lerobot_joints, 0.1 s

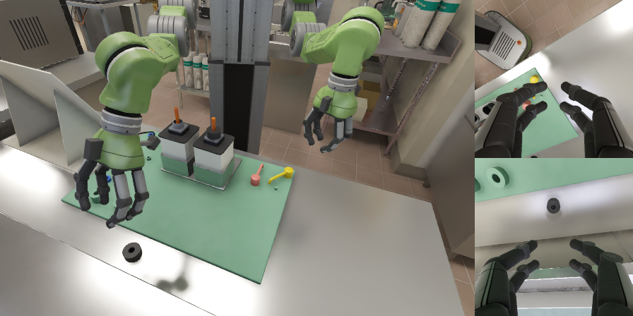R joints -2 29 38 36 137 94 93, 741 -241 996, 41 -24 -88, 49 87 -1, 50, tips 18 -33 147, 18 33 146, -18 33 146, -18 -33 146. L joints 2 -12 77 47 121 146 -23, 512 213 996, 0 0 -100, 79 61 0, 21, tips 18 18 147, 18 -18 146, -18 -18 147, -18 18 147. Torso joints 782. Base. Camera 1013 -21 1353, -77 2 -64, 0 100 4
{"right_j1.pos": -1.7, "right_j2.pos": 29.2, "right_j3.pos": 37.6, "right_j4.pos": 35.7, "right_j5.pos": 137.0, "right_j6.pos": 93.8, "right_j7.pos": 93.0, "right_grip.pos": 40, "right_thumb_x.pos": 18.3, "right_thumb_y.pos": -33.1, "right_thumb_z.pos": 146.6, "right_index_x.pos": 18.4, "right_index_y.pos": 33.1, "right_index_z.pos": 146.1, "right_middle_x.pos": -18.4, "right_middle_y.pos": 33.4, "right_middle_z.pos": 146.1, "right_ring_x.pos": -18.4, "right_ring_y.pos": -33.2, "right_ring_z.pos": 146.4, "left_j1.pos": 2.1, "left_j2.pos": -12.2, "left_j3.pos": 77.4, "left_j4.pos": 47.0, "left_j5.pos": 121.2, "left_j6.pos": 146.3, "left_j7.pos": -23.4, "left_grip.pos": 16, "left_thumb_x.pos": 18.4, "left_thumb_y.pos": 18.2, "left_thumb_z.pos": 146.9, "left_index_x.pos": 18.4, "left_index_y.pos": -18.4, "left_index_z.pos": 146.1, "left_middle_x.pos": -18.4, "left_middle_y.pos": -18.4, "left_middle_z.pos": 146.6, "left_ring_x.pos": -18.4, "left_ring_y.pos": 18.1, "left_ring_z.pos": 146.6, "t1.pos": 782.4, "forward.pos": 0.0, "left.pos": 0.0, "turn_left.pos": 0.0}

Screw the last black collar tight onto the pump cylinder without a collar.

{"right_j1.pos": -1.0, "right_j2.pos": 29.7, "right_j3.pos": 30.3, "right_j4.pos": 35.8, "right_j5.pos": 142.0, "right_j6.pos": 82.3, "right_j7.pos": 96.0, "right_grip.pos": 40, "right_thumb_x.pos": 18.3, "right_thumb_y.pos": -32.7, "right_thumb_z.pos": 146.6, "right_index_x.pos": 18.4, "right_index_y.pos": 32.7, "right_index_z.pos": 146.1, "right_middle_x.pos": -18.4, "right_middle_y.pos": 33.0, "right_middle_z.pos": 146.1, "right_ring_x.pos": -18.4, "right_ring_y.pos": -32.9, "right_ring_z.pos": 146.4, "left_j1.pos": 2.1, "left_j2.pos": -12.1, "left_j3.pos": 77.4, "left_j4.pos": 46.9, "left_j5.pos": 121.2, "left_j6.pos": 146.3, "left_j7.pos": -23.4, "left_grip.pos": 17, "left_thumb_x.pos": 18.4, "left_thumb_y.pos": 18.2, "left_thumb_z.pos": 147.0, "left_index_x.pos": 18.4, "left_index_y.pos": -18.5, "left_index_z.pos": 146.0, "left_middle_x.pos": -18.4, "left_middle_y.pos": -18.0, "left_middle_z.pos": 146.8, "left_ring_x.pos": -18.4, "left_ring_y.pos": 18.2, "left_ring_z.pos": 147.0, "t1.pos": 782.5, "forward.pos": 0.1, "left.pos": 0.1, "turn_left.pos": 0.0}
